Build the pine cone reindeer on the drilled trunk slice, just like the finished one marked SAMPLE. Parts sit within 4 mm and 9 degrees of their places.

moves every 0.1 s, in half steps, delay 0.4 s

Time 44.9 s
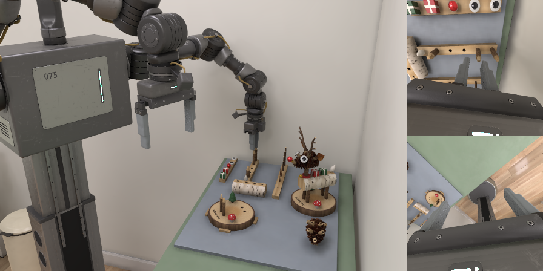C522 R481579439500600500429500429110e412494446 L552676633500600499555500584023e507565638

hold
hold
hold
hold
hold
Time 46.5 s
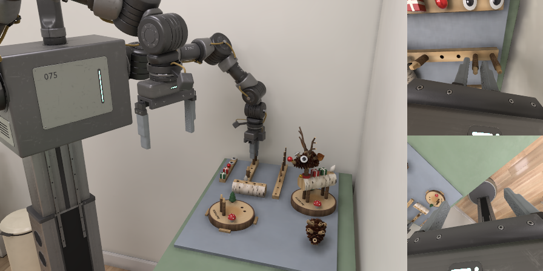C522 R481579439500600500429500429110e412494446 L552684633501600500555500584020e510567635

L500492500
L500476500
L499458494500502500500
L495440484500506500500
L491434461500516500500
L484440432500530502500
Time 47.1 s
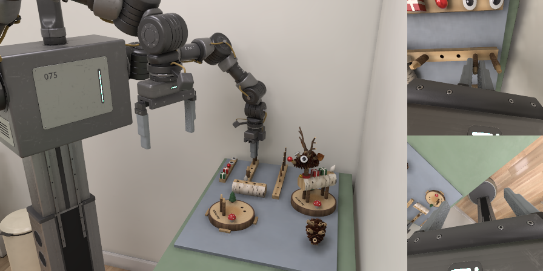C522 R481579439500600500429500429110e412494446 L552683633501600500555500584011e509566636

L480454406500544502500
L479468396500550502500
L480476392500552500500
L478482390500552500500
L478486388500554500500
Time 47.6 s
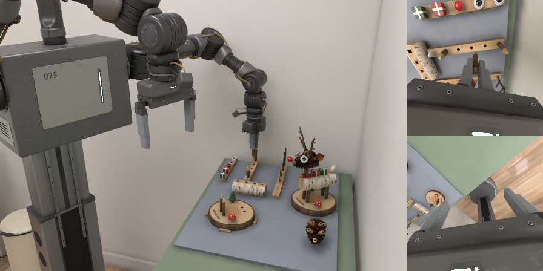C522 R481579439500600500429500429110e412494446 L549668621501600500570500572011e504562640

L476490389500552502500
L478492392500552502500
L478496390500552500500
L478500390500552500500
L478502390498552500500
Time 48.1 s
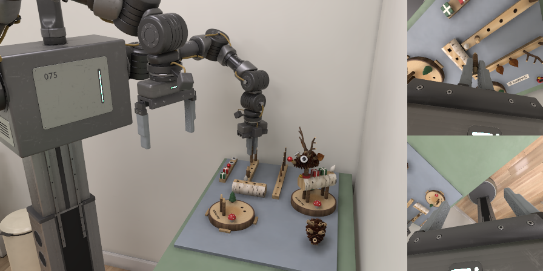C522 R481579439500600500429500429110e413494446 L544664593500600500594500533011e511563634

L478504392498552502500e555520423
L478510390500552500500e556518413
L478516392500550500500e555516402
L477526398500546500500e547522402
L482536412500536500500e536526415
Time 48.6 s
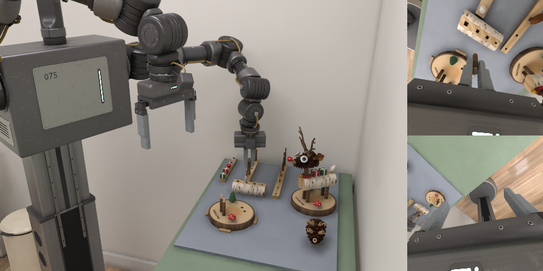C522 R481579439500600500429500429110e413494446 L538664566500600499599500488011e524569619

L487546441500522500500e522530436
L493546467498510500500e510528461
L495536488
L498522498
hold
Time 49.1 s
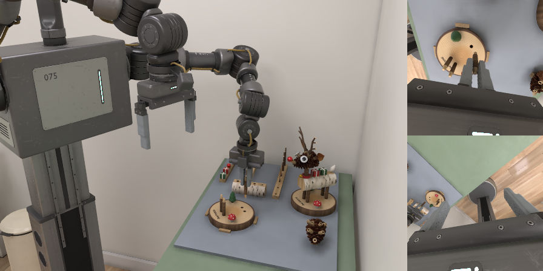C522 R481579439500600500429500429110e412494446 L533671542500600500589500454011e535574596

hold
hold
L500500500
L500502500
L500506500
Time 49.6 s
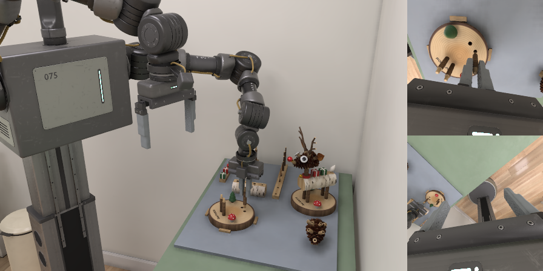C522 R481579439500600500429500429110e412494446 L533677541500600499588500453011e535577594

L500510500
L500512500
L500510500498500502500
L498510500
L500510500
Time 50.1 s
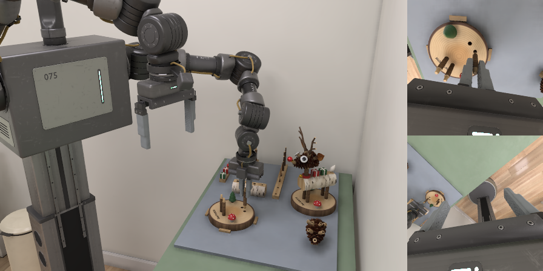C522 R481579439500600500429500429110e412494446 L533678541500600499588500453011e535578594

L500510500
L500508500
L498508500
L498510500
L500510500
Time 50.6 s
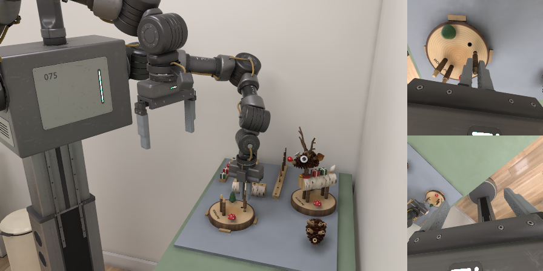C522 R481579439500600500429500429110e412494446 L533681541499600498588500453011e535579594

L500510500
L500510500
hold
hold
L498500500500500498512
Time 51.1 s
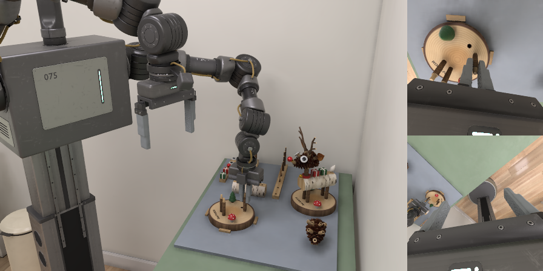C522 R481579439500600500429500429110e412494446 L533683541499600498588500453011e535580593

hold
hold
hold
hold
L500488498
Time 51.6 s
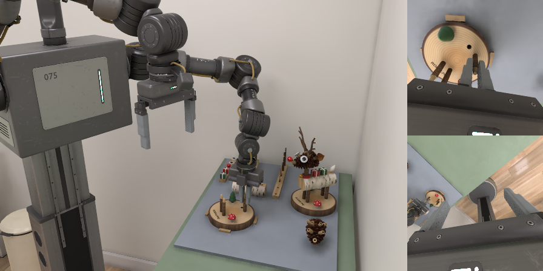C522 R481579439500600500429500429110e412494446 L533684541500600498588500453021e535581593

L500472500
L502448504
L501426512
L509426539504498500500
L517446578508496499500
L523468606510494497500
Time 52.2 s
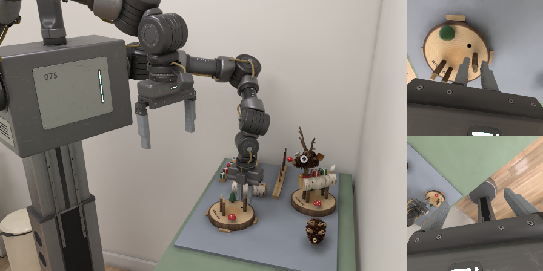C522 R481579439500600500429500429110e412494446 L533680541500600498588500453023e535578595

L524482619512494497500
L525490621512494497500
L526494619512494495500
L524496617512494495500
L524496617512494495500
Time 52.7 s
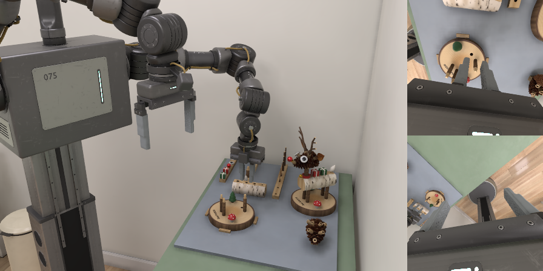C522 R481579439500600500429500429110e412494446 L537667557501600503590500456023e529571610

L526498619512494495500
L526498619512494495500
L526500619513494493500
L526502617513494493500
L524504617513494493500
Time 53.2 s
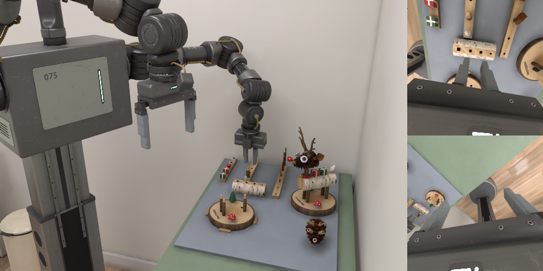C522 R481579439500600500429500429110e412494446 L543665587504599514592502460023e518567627

Re500498500 L524504617512494495500e467494531
L524508617510494495500
L526514615511494493500
L521532604510496495500
L519550582506498497500
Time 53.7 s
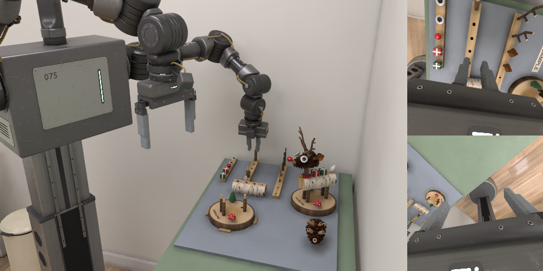C522 R481579439500600500429500429110e412494446 L549666617508597525594501465023e509563636

L512562549
L504562518502500498500
L500552500
L498538498
L498520500
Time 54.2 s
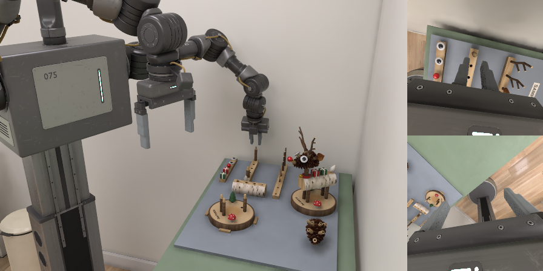C522 R481579439500600500429500429110e412494446 L555674643510594532595501469023e509564636

hold
hold
hold
hold
L500500498500500500485
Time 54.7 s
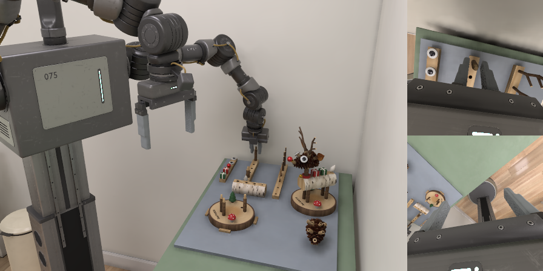C522 R481579439500600500429500429110e412494446 L555684644510594532595500469023e514568631

hold
hold
hold
L498494500
L498480500500500500497
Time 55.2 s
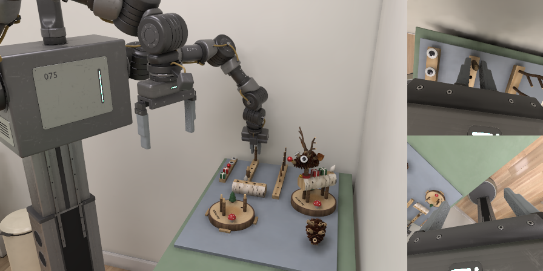C522 R481579439500600500429500429110e412494446 L555684643510594532595500469012e514568631

L498460496500502500497
L494440481498510504504
L487432461495526508500
L482440434493548513500
L478456414490564519500e476490520
L476472404488572519500e485498513
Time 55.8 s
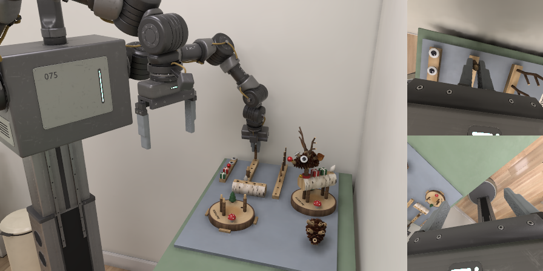C522 R481579439500600500429500429110e412494446 L555679643511594532595500468011e510565635

L475480401488576517500
L474486403489578515500
L473488403487576513500
L473490403487576509500
L473494403488576505500
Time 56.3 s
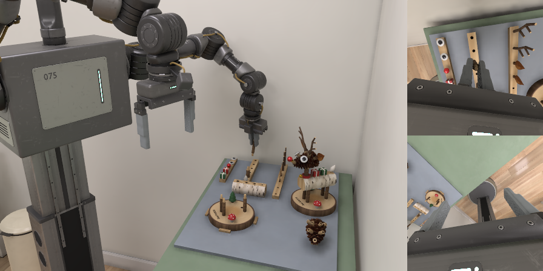C522 R481579439500600500429500429110e412494446 L550667624511597520569507428011e504562640

L473496403488578503500
L474498403488576501500
L475498401486578499500
L473500401486578495500
L472502405487576493500
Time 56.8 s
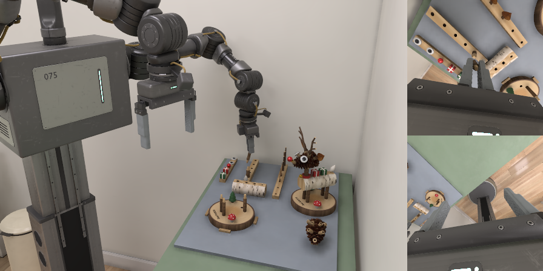C522 R481579439500600500429500429110e412494446 L543665600511599503508502400011e506561639

L472506405487574489500
L474510403487574487500
L474514403487574485500
L474520403487572483500
L476530413489562483500
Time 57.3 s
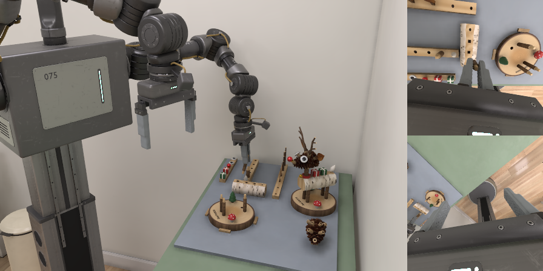C522 R481579439500600500429500429110e412494446 L537665576510598485444493418011e511563634

L480542432493542487500
L486548455495524491500
L494540479e519518472
L498530496
hold
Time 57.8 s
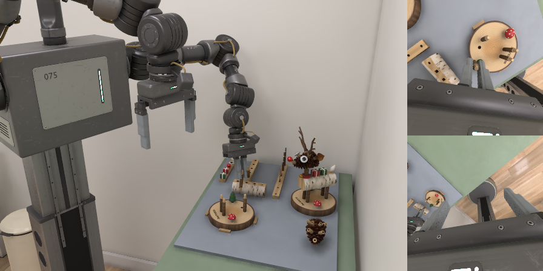C522 R481579439500600500429500429110e412494446 L530670552509595470406498465011e520570624

L498504502
hold
hold
hold
L500500498
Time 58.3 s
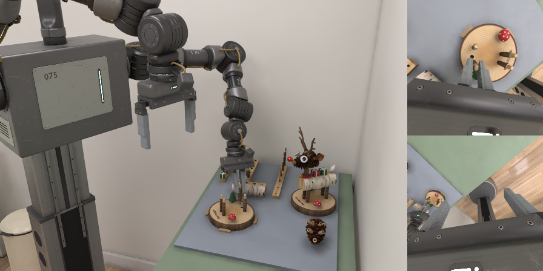C522 R481579439500600500429500429110e412494446 L529678548510594467404500471011e523573620

L502500496
L507500495
L507500493
L507502493
L507504493502500500500
L507504493
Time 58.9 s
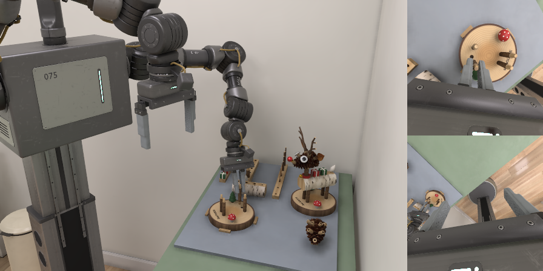C522 R481579439500600500429500429110e412494446 L530678548510594467404500471011e523573619

L504506496
L500508500
L498510500
L500510500
L500510500
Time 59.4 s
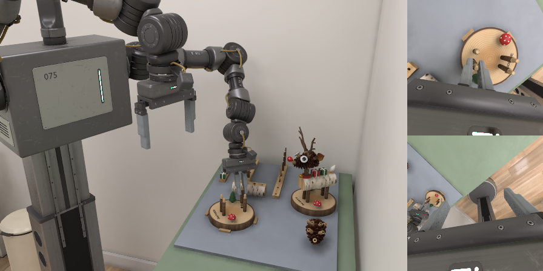C522 R481579439500600500429500429110e412494446 L532679546510594468404500471011e524574617

L500510500
L500510500
L500510500
L498508500
L498508500
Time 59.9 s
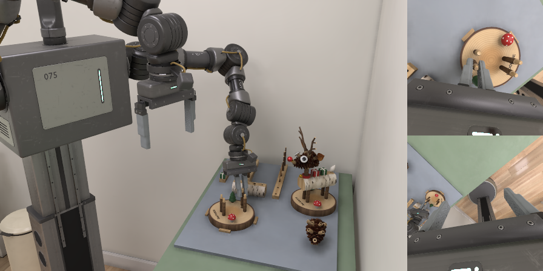C522 R481579439500600500429500429110e412494446 L532681546510594468404500471011e525575616

hold
hold
L500500500500500500540
L500500500500500500540
L500500500500500500540
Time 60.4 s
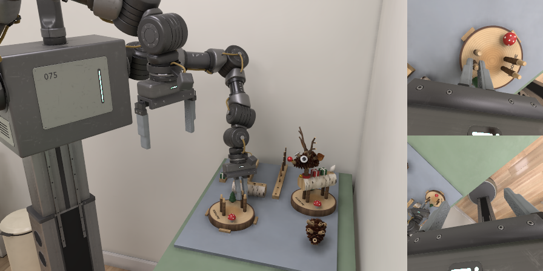C522 R481579439500600500429500429110e412494446 L531684546510594468404500471011e525576615

L500500500500500500540
L500500500500500500533
hold
hold
hold
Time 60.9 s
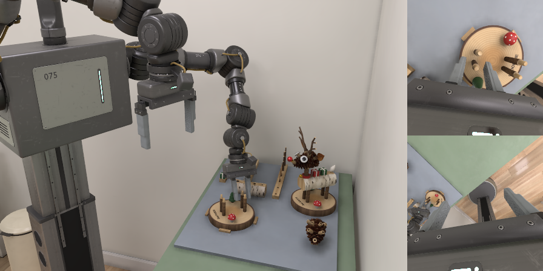C522 R481579439500600500429500429110e412494446 L532684546510594468404500471051e525576615

hold
L498486500
L498468500
L502442502502496502500
L503420508503488506500
L513428537509470513500
L523456574514448519500
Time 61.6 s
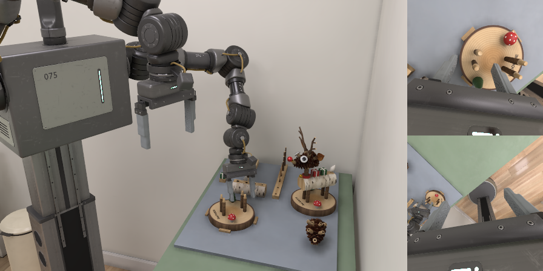C522 R481579439500600500429500429110e412494446 L531682546510594468404500471070e525575617

L533488599520432524500
L537508608522426524500
L537524608522426520500
L533536599523428514500
L525548579521440510500
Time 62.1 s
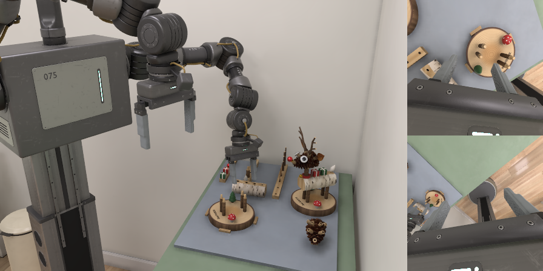C522 R481579439500600500429500429110e412494446 L535668556507597477416494447070e520568625

L516558550515458507500
L506554523510476503500
L501540508
L500522502
hold
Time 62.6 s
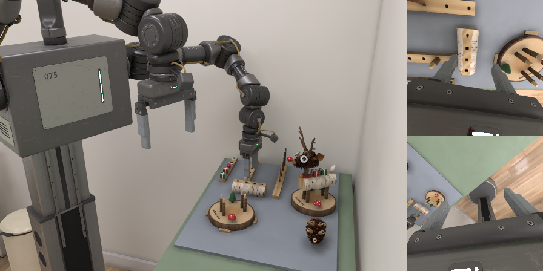C522 R481579439500600500429500429110e412494446 L543676580500600497461498408070e520569623

hold
hold
hold
L500520498
L502540496e516512475
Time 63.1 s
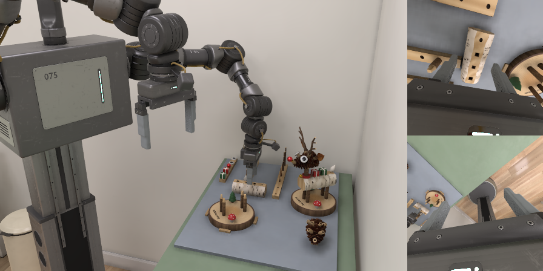C522 R481579439500600500429500429110e412494446 L543683582500600500468500405070e522572621

L500552496e519518470
L502548496
L498538502
L500524502
L500512500
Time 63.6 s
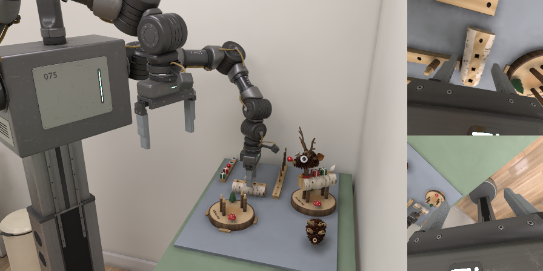C522 R481579439500600500429500429110e412494446 L544689581500600500467500405070e525574617

hold
hold
hold
L500498500500500500474
hold
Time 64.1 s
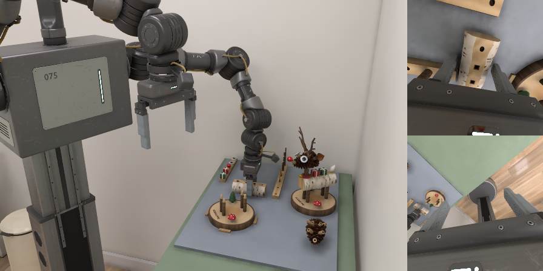C522 R481579439500600500429500429110e412494446 L544696581500600500467500405070e526577614

hold
hold
hold
hold
L500492500
L500478500
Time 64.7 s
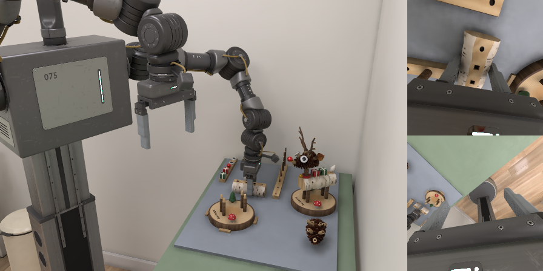C522 R481579439500600500429500429110e412494446 L544696581500600500467500405056e526577614

L497456494500496500500
L489436483500488500500
L483424464500478500500
L473426443500470500500
L464432427500464502500
L461438416500462502500
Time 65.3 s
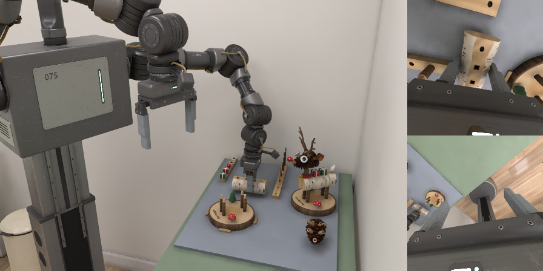C522 R481579439500600500429500429110e412494446 L543688580500600500471500404056e524573618

L460444412500462502500
L460448412502462500500
L458454412502462500500
L458462410500464500500e537500423
L463486424500470500500e531506426
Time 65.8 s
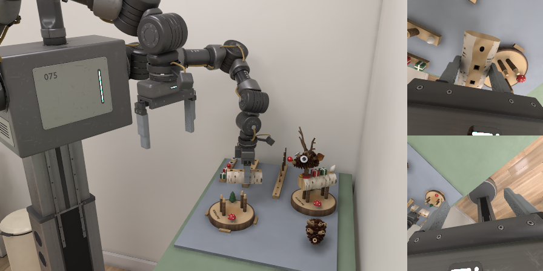C522 R481579439500600500429500429110e412494446 L535671562500600500500500400056e527571614

L473514445500480502500e521514440
L484534473500490502500e511516463
L495532490e503516484
L498520500e501508494
Le500502500
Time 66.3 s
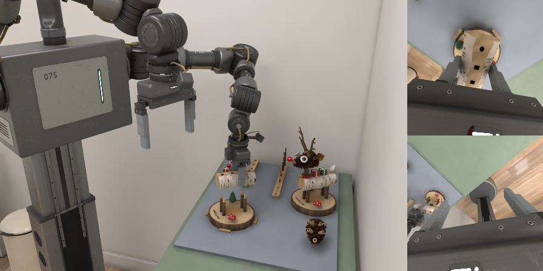C522 R481579439500600500429500429110e413494446 L526666543500600500527501404056e535573597

hold
hold
hold
hold
hold
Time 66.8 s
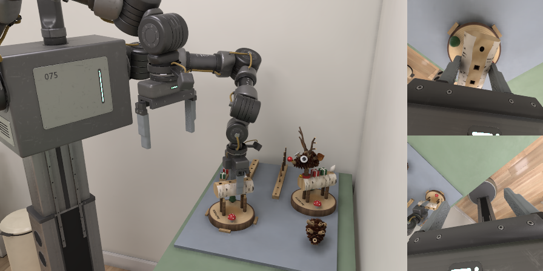C522 R481579439500600500429500429110e412494446 L525671542499600500529500404056e535575595

hold
L500498500
hold
L500500500
L498504500500500502500
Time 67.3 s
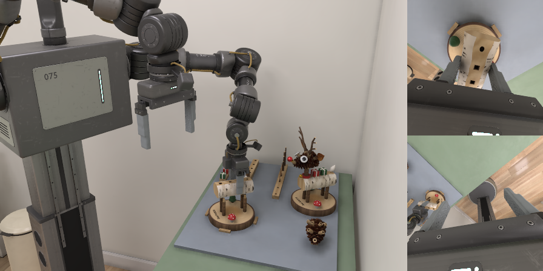C522 R481579439500600500429500429110e412494446 L525670542499600500529500404056e535575595

L498508502
L500510500
L500508500
L498508500
L498508500
L498510500
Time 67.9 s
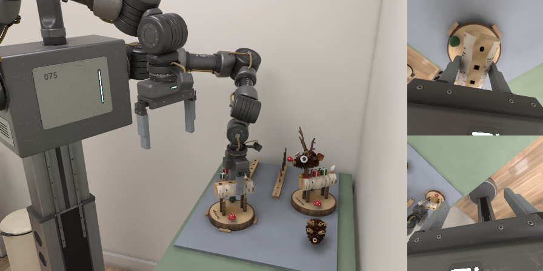C522 R481579439500600500429500429110e412494446 L525672542498600500529500404056e535575595

L500508500
L500508500
L500508500
L498506500
L498502500
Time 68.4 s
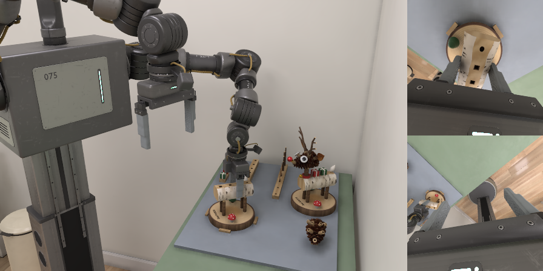C522 R481579439500600500429500429110e412494446 L525674542498600500529500404056e535577594

hold
hold
hold
L500500500500500500513
hold
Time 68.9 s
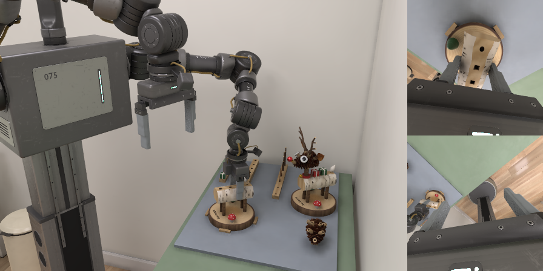C522 R481579439500600500429500429110e412494446 L525676542499600500529500404056e535577594

hold
hold
L498498500
L498484500
L500464502
L501438506500496500500
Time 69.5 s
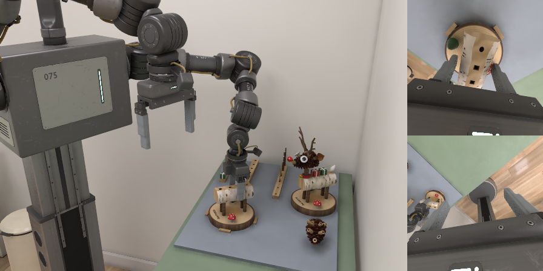C522 R481579439500600500429500429110e412494446 L525676542499600500529500404069e535577594

L505424516500490500500
L513446553500474500500
L524480590500458500500
L530512613502446500500
L530528615502444500500
